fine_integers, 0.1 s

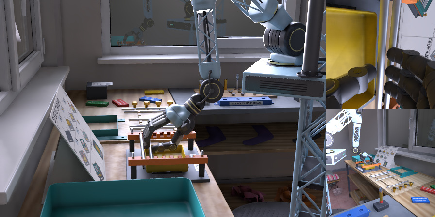R 411 520 84, 64 35 -68, 60 33 73, 13, tips 0 -19 175, 30 18 178, 0 17 179, -30 17 178. Base. Camera -197 1828 627, 38 -88 -28, -92 -40 0
41110,52045,8404,13042,22004,9553,1275,0,-1861,17509,3034,1775,17819,0,1744,17871,-3034,1741,17828,0,0,0

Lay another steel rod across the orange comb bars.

40520,51763,9476,13043,22005,9552,1401,0,-1875,17540,3034,1794,17815,0,1838,17870,-3034,1760,17824,0,2,1
